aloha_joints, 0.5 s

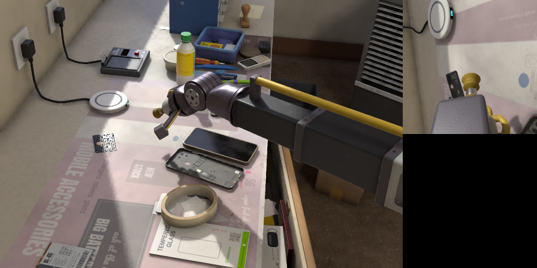R joints -10 86 140 127 -2 -36 55, 928 156 62, 75 12 -65, -41 -68 -60, 40. Torso joints 504. Camera 70 709 733, 63 -51 -58, -61 -79 3
[-0.180, 1.493, 0.140, 0.127, -0.031, -0.628, 0.953, 1.00, 0.504]

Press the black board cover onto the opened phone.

[-0.252, 1.540, 0.183, 0.171, -0.031, -1.053, 0.925, 1.00, 0.504]
